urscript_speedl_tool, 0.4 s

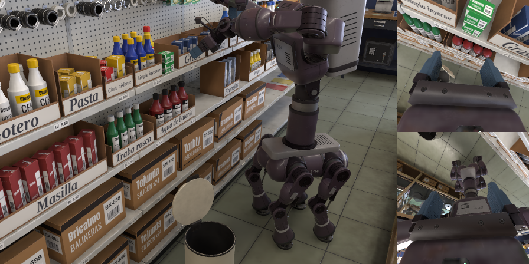R 182 284 1858, 0 100 0, -25 0 97, 94. L -1 395 1645, -73 63 24, 31 -1 95, 82. Camera 1594, 1 43 90, 100 -1 0

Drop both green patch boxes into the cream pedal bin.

speedl(in_tool([0.000, 0.000, 0.000, 0.00, 0.00, 0.00]), a=5) # right
rq_move(0) # right
speedl(in_tool([0.048, 0.043, 0.193, -0.33, 0.44, 0.25]), a=5) # left
rq_move(33) # left
